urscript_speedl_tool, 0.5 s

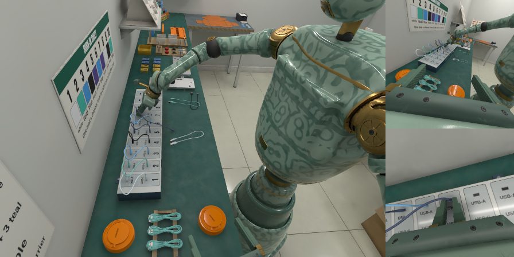R -209 651 827, -53 85 -7, -10 2 100, 14. L 96 490 199, -36 21 91, 93 1 37, 110. Base. Camera 717, 6 66 75, 100 -9 0

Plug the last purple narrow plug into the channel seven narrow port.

speedl(in_tool([0.002, 0.000, -0.012, 0.00, 0.01, 0.00]), a=5) # right
rq_move(187) # right
speedl(in_tool([0.000, 0.000, 0.000, 0.00, 0.00, 0.00]), a=5) # left
rq_move(0) # left
set_base([0.000, 0.000, 0.000])
